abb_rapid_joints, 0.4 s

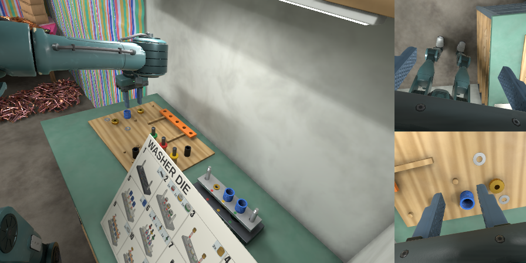R joints 50 78 -68 85 -96 72 -16, 403 -517 113, 0 0 -100, -38 93 0, 44. L joints 116 8 -92 75 114 -98 68, 457 -15 438, 0 0 -100, 0 -100 0, 110. Torso joints 486. Base. Camera -429 -430 637, 72 -33 -62, -33 -94 12
T_ROB_R: MoveAbsJ [50.4,78.2,-68.3,85.2,-96.3,72.4,-15.7], vmax, fine, tool0;
T_ROB_R: g_MoveTo 43.8;
T_ROB_L: MoveAbsJ [115.9,8.0,-92.0,74.6,114.4,-98.2,68.0], vmax, fine, tool0;
T_ROB_L: g_MoveTo 110.0;
Set_torso [485.7];
Set_base [0.0,0.0,0.0];

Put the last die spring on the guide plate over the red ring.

T_ROB_R: MoveAbsJ [53.8,66.2,-71.8,73.4,-99.6,71.3,-15.8], vmax, fine, tool0;
T_ROB_L: MoveAbsJ [115.8,8.1,-92.1,74.8,114.4,-98.0,68.1], vmax, fine, tool0;
Set_torso [486.9];
Set_base [-0.2,0.0,0.0];
